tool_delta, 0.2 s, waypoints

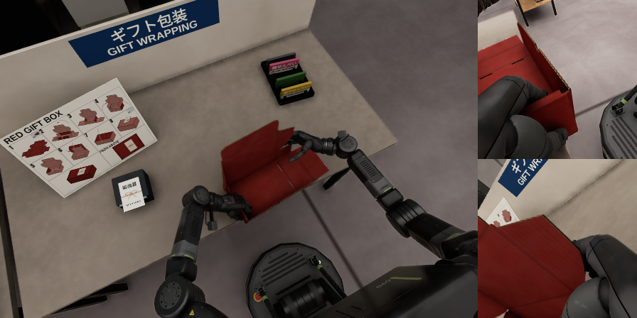R 179 907 421, -87 12 -48, -48 8 87, 78, tips 15 1 125, 21 94 125, 4 94 125, -12 95 122, -28 95 107. L 18 1010 187, 25 92 -30, -91 12 -40, 4, tips 15 -46 123, 20 -66 125, 4 -64 125, -13 -62 121, -28 -62 109. Base. Camera 1818, 1 92 39, 100 -1 0

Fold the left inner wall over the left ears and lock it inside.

R495482503501499492499t501499500i500500500m500500500r500501500l501500500 L503507522498512497496t505471483i500518494m500508497r500503499l501498500 B500500500
